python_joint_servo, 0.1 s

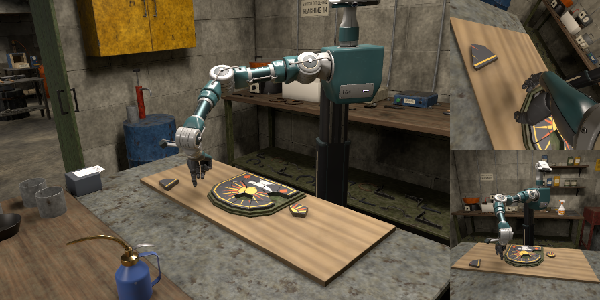R joints 35 87 -65 67 -85 98 -8, 239 -628 86, 1 0 -100, -97 25 -1, 56, tips 15 11 124, 24 83 125, 7 82 125, -10 40 66, -21 39 59. Torso joints 775. Base. Camera 1536 -539 636, -95 2 -32, 4 100 -6
arm.servo_j([0.613, 1.522, -1.128, 1.167, -1.484, 1.710, -0.143])
arm.gripper.move(0.056)
arm.move_thumb(0.015, 0.011, 0.124)
arm.move_index(0.024, 0.083, 0.125)
arm.move_middle(0.007, 0.082, 0.125)
arm.move_ring(-0.010, 0.040, 0.066)
arm.move_little(-0.021, 0.039, 0.059)
torso.move(0.775)
base.move(0.000, 0.000, 0.000)

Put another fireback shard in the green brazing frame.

arm.servo_j([0.553, 1.601, -1.175, 1.211, -1.579, 1.581, -0.410])
